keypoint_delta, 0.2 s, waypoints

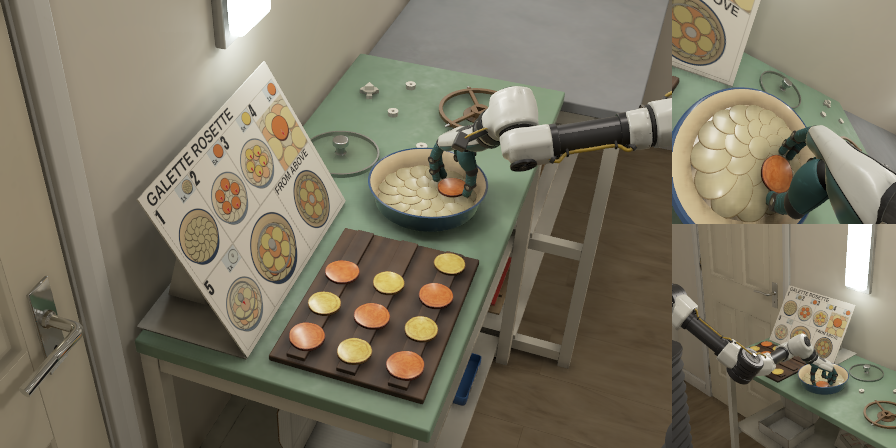R 214 998 1369, 0 100 0, -63 0 78, 53, tips 15 12 124, 24 81 125, 6 81 125, -10 42 56, -22 42 51. Base. Camera 1033, 0 63 78, 100 0 0

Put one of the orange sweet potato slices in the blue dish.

R500500500502500496497500503t500498500i500502500m500502500r500499502l501499501 B500500500
